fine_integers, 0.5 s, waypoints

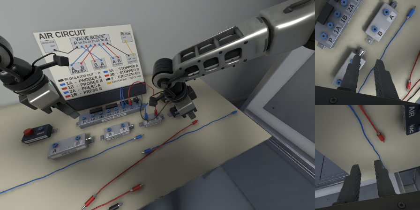R 410 -124 146, 12 -51 -85, 97 24 0, 24. L 370 274 197, 17 -15 -97, -71 -70 -1, 24. Base. Head 0 45. Camera 121 0 476, 71 0 -71, 0 -100 0
40999,-12401,14573,16487,20974,-4691,2361,36955,27434,19650,28106,-11749,3269,2373,0,0,0,10,7861

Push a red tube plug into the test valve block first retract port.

46017,-17498,5003,11604,21967,-4271,2361,37355,24660,19423,27917,-11546,3695,2373,0,2,-2,18,7856
